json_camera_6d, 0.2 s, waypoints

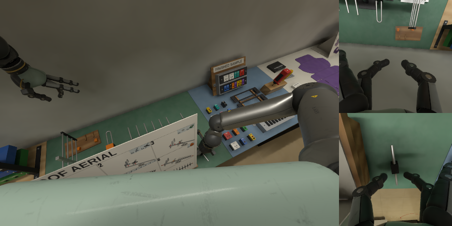R 205 226 767, 5 49 87, 85 -48 21, 36, tips 0 -28 145, 23 101 130, 0 26 147, -23 103 129. L -508 -71 552, 0 52 86, -91 36 -21, 26, tips 0 22 145, 23 -102 129, 0 -21 146, -23 -103 129. Base. Camera 848, 0 -52 -85
{"right": {"position": [0.205, 0.226, 0.767], "rotation": [-0.519, -0.731, 0.444, 0.853, -0.475, 0.215], "gripper": 0.036, "thumb": [0.000, -0.028, 0.145], "index": [0.023, 0.101, 0.130], "middle": [0.000, 0.026, 0.147], "ring": [-0.023, 0.103, 0.129]}, "left": {"position": [-0.508, -0.071, 0.552], "rotation": [0.416, 0.779, -0.469, -0.909, 0.357, -0.214], "gripper": 0.026, "thumb": [0.000, 0.022, 0.145], "index": [0.023, -0.102, 0.129], "middle": [0.000, -0.021, 0.146], "ring": [-0.023, -0.103, 0.129]}, "base": [0.000, 0.000, 0.000]}

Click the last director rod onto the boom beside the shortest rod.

{"right": {"position": [0.205, 0.231, 0.773], "rotation": [-0.526, -0.726, 0.442, 0.849, -0.482, 0.218], "gripper": 0.036, "thumb": [0.000, -0.027, 0.145], "index": [0.023, 0.103, 0.130], "middle": [0.000, 0.025, 0.147], "ring": [-0.023, 0.102, 0.130]}, "left": {"position": [-0.508, -0.071, 0.552], "rotation": [0.417, 0.779, -0.469, -0.909, 0.357, -0.215], "gripper": 0.027, "thumb": [0.000, 0.022, 0.145], "index": [0.023, -0.102, 0.129], "middle": [0.000, -0.021, 0.146], "ring": [-0.023, -0.102, 0.130]}, "base": [0.000, 0.000, 0.000]}
